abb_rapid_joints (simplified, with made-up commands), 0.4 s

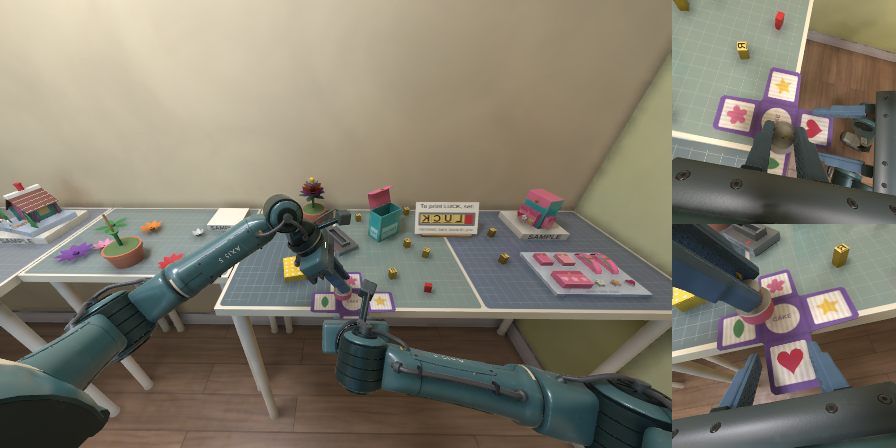R joints 57 9 -90 105 10 -85 -99, 444 85 727, 71 20 -67, 27 -96 0, 56. L joints 46 37 -41 101 -106 83 -30, 496 119 786, 15 -52 -84, -96 -27 0, 25. Torso joints 256. Base. Camera 114 25 1203, 80 23 -56, 28 -96 0
T_ROB_R: MoveAbsJ [56.5,8.9,-90.3,105.4,9.5,-84.8,-99.4], v10, fine, tool0;
T_ROB_R: g_MoveTo 55.6;
T_ROB_L: MoveAbsJ [45.7,37.0,-41.2,100.5,-105.8,82.7,-30.2], v10, fine, tool0;
T_ROB_L: g_MoveTo 24.7;
Set_torso [256.3];
Set_base [0.0,0.0,0.0];

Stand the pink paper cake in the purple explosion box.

T_ROB_R: MoveAbsJ [57.6,8.7,-89.3,106.2,10.9,-86.0,-100.1], v30, fine, tool0;
T_ROB_R: g_MoveTo 69.6;
T_ROB_L: MoveAbsJ [44.3,40.8,-39.3,102.5,-103.3,83.0,-31.5], v60, fine, tool0;
T_ROB_L: g_MoveTo 19.0;
Set_base [0.0,0.1,0.0];
